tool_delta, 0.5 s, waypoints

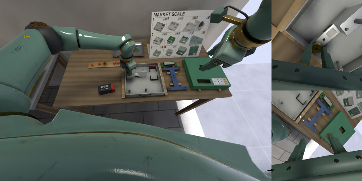R 273 257 256, 6 94 34, 50 -32 80, 62. L -49 499 388, -1 100 0, 60 1 -80, 25. Base. Camera 567, 0 90 45, 100 0 0

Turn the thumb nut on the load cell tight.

R500500500 L502501500500500628493 B500500500
